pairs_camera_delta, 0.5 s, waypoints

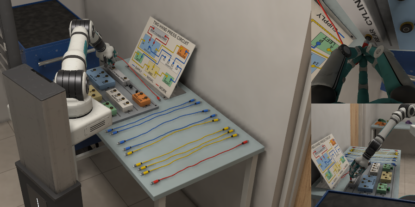R -249 -248 2624, 30 37 88, -70 -55 47, 8, tips 0 -12 147, 11 -3 147, 8 10 147, -6 9 147, -10 -3 147. Base. Camera 1346, 0 -83 -55

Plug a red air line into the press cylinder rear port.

position x=+0 y=+5 z=+2 grip=-3 thumb thumb_x=+0 thumb_y=+2 thumb_z=-1 index index_x=-1 index_y=+1 index_z=-1 middle middle_x=-1 middle_y=-2 middle_z=-1 ring ring_x=+1 ring_y=-18 ring_z=-9 little little_x=+8 little_y=+13 little_z=-7
